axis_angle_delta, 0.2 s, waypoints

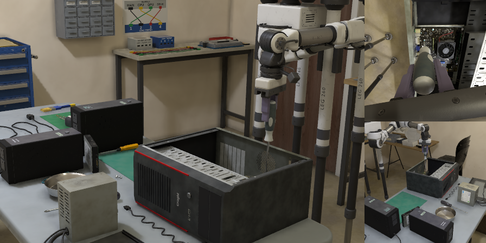R 598 271 296, 0 -1 -100, 98 18 0, 31. Base. Camera 1837 1256 731, -64 -71 -28, -75 67 1

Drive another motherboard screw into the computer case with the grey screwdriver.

position: 0.2 2.0 -0.3; rotation: 0.00 0.00 1.00 26.4; gripper: 2.2
base: 0.0 0.0 0.0
